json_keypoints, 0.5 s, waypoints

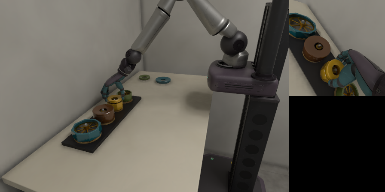R 593 249 79, 0 0 -100, 90 44 0, 69, tips 15 4 125, 21 87 126, 4 88 125, -13 83 122, -28 84 109. Base. Camera 111 988 490, 35 -83 -42, -93 -37 -5
{"arm": {"points": [592.8, 248.9, 199.1, 553.0, 229.7, 79.1, 632.6, 268.5, 79.2], "thumb": [14.6, 4.1, 124.9], "index": [21.0, 86.9, 125.5], "middle": [4.1, 88.4, 125.4], "ring": [-12.6, 82.7, 121.7], "little": [-27.5, 84.2, 109.2]}, "base": [0.0, 0.0, 0.000]}

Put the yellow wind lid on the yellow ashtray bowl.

{"arm": {"points": [592.5, 248.8, 192.3, 559.4, 232.9, 72.3, 625.7, 265.3, 72.4], "thumb": [14.4, 25.3, 124.0], "index": [20.4, 74.5, 125.2], "middle": [4.7, 81.6, 124.5], "ring": [-12.4, 80.0, 121.6]}, "base": [-0.1, 0.2, 0.000]}
